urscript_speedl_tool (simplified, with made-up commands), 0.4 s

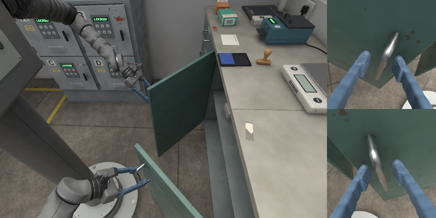R -125 657 246, 67 61 43, 54 0 -84, 42. L -94 644 669, 66 65 -37, -49 0 -87, 42. Camera 1342, -4 74 67, 100 5 0

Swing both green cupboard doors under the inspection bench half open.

right: speedl(in_tool([0.001, -0.001, -0.153, 0.00, 0.00, 0.00]), a=5)
right: rq_move(84)
left: speedl(in_tool([0.000, -0.003, -0.152, 0.00, 0.00, 0.00]), a=5)
left: rq_move(86)
